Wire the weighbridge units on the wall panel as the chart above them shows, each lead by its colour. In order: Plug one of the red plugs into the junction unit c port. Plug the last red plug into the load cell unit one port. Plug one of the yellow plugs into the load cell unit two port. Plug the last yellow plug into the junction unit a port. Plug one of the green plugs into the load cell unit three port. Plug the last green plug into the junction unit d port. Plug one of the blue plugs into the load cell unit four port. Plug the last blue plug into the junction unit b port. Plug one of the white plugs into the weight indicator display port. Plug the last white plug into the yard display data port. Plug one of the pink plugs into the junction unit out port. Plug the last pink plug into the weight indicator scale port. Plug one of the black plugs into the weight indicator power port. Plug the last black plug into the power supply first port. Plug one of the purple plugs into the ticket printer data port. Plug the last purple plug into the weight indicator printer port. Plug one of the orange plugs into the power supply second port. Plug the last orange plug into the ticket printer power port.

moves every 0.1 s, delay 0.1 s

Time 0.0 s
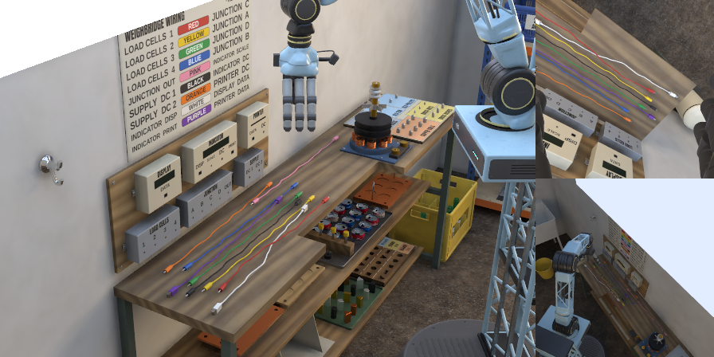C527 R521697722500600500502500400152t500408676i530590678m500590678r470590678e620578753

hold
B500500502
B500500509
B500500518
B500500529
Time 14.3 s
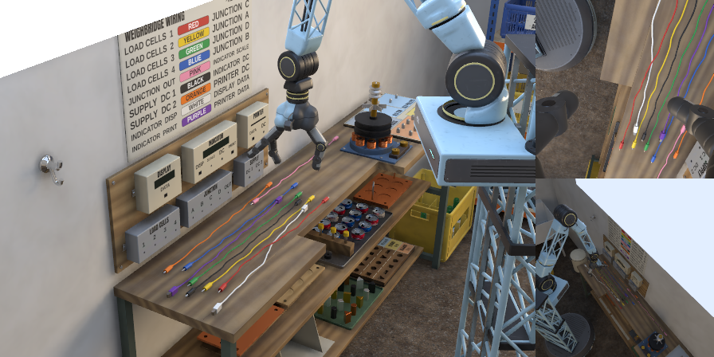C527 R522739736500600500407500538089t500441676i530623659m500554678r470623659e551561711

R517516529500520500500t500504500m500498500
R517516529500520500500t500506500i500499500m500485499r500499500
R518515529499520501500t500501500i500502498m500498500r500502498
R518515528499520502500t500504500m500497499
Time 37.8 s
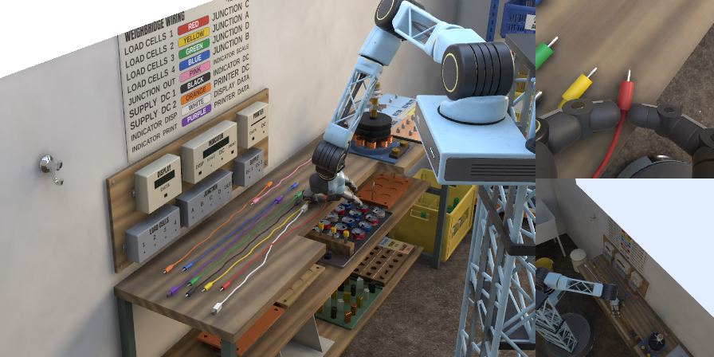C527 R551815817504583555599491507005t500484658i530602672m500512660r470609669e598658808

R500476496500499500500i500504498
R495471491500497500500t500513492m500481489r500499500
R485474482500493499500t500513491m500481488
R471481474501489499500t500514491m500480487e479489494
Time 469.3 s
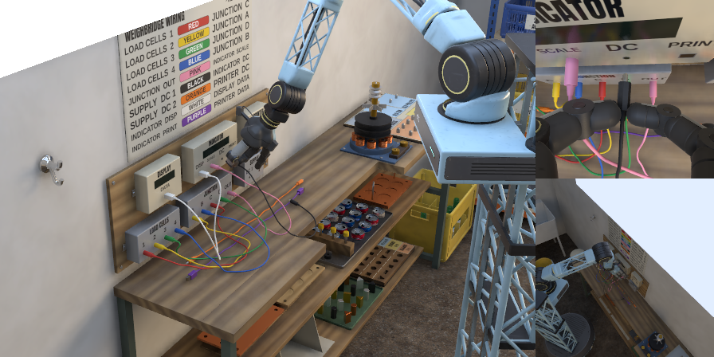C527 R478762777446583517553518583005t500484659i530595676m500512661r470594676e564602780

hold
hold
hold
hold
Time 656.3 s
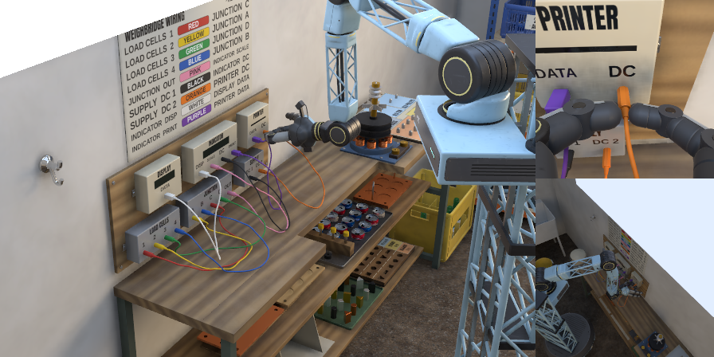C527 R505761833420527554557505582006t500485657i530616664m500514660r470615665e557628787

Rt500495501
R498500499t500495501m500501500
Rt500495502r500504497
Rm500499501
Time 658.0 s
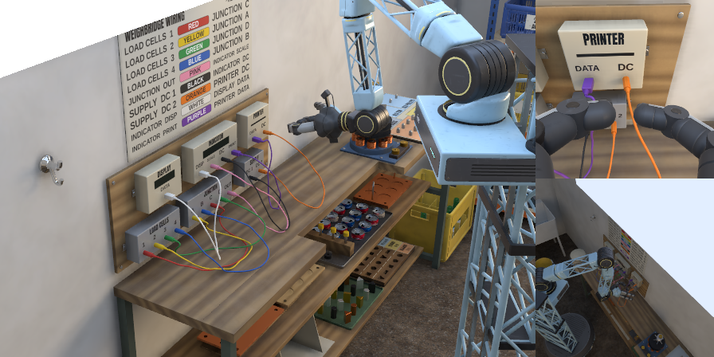C527 R525746816421528554558505582016t500479658i530625657m500518660r470625657e562614785

R501485448t500496500m500504500
R497486448t500499500m500501500
R496487450t500496500m500504500
R496488453t500499500m500501500
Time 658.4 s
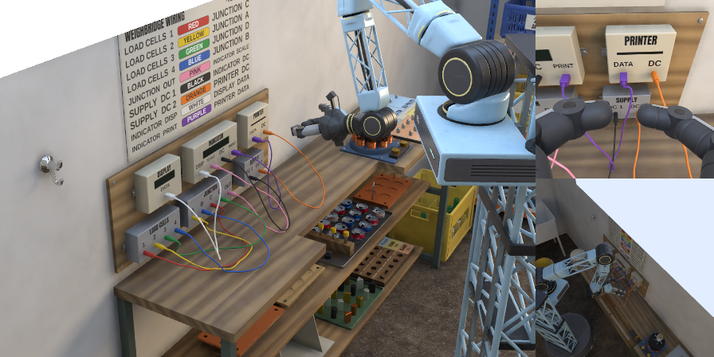C527 R526740796421528554558505582022t500477658i530625657m500521660r470625657e559611781

R497490462t500496500m500504500
R498493473t500493500m500506500e488501493
R499497486t500490500m500510500
R499499495t500488502m500511502
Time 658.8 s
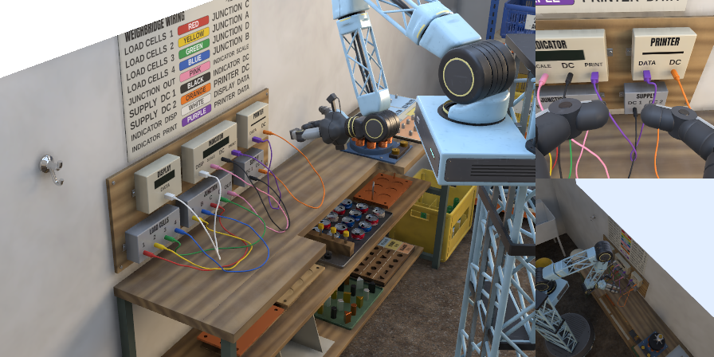C527 R525737782421528554558505582031t500472658i530625657m500526660r470625657e554610778

Rt500490505m500511506
Rt500493505
hold
hold
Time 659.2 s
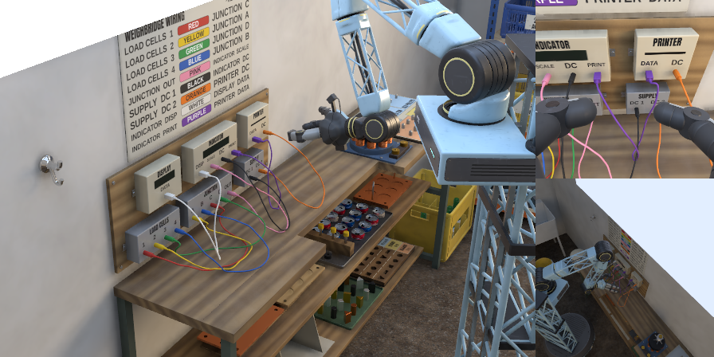C527 R525737781420527554557505582054t500461662i530625657m500538666r470625657e553611777

hold
hold
hold
Rt500499500
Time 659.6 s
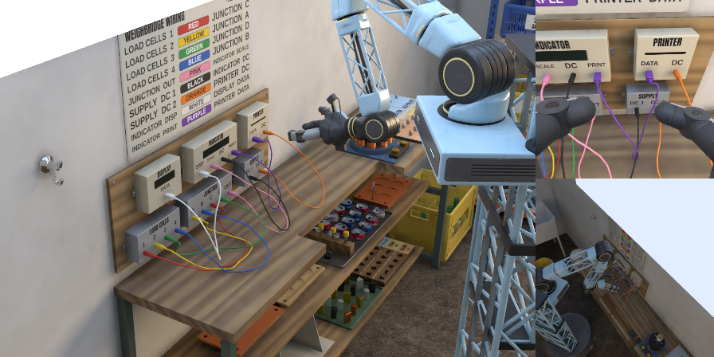C527 R525737781420527554557505582055t500460663i530625657m500539666r470625657e553611777

hold
hold
hold
hold
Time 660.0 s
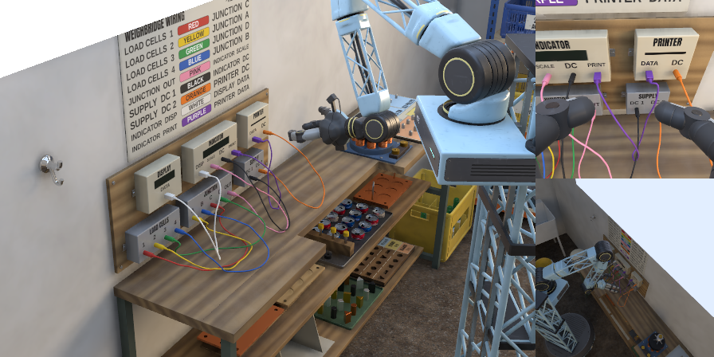C527 R525737781420527554557505582056t500459664i530625657m500539666r470625657e553611777

done
